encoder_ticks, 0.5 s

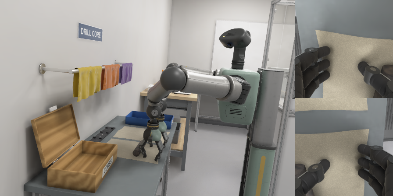R joints 99 -2 -112 95 -67 7 5, 440 70 19, 0 0 -100, -100 -2 0, 45, tips 0 -32 145, 23 31 147, 0 31 147, -23 31 147. L joints 104 45 -121 119 -68 -1 -18, 439 230 18, -2 0 -100, 100 2 -2, 45, tips 0 32 144, 23 -30 147, 0 -30 147, -23 -30 147. Torso joints 698. Base. Camera 209 1459 534, 21 -96 -17, -97 -23 7
3170,2026,779,3127,1280,2124,2109,45,0,-32,145,23,31,147,0,31,147,-23,31,147,3226,2565,677,3402,1280,2040,1840,45,0,32,144,23,-30,147,0,-30,147,-23,-30,147,698,0,0,2048

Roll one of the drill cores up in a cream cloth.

3165,2023,776,3115,1282,2130,2097,45,0,-33,145,23,30,147,0,31,147,-23,31,147,3222,2566,676,3397,1283,2043,1834,46,0,32,145,23,-30,147,0,-31,146,-23,-31,147,698,0,0,2048
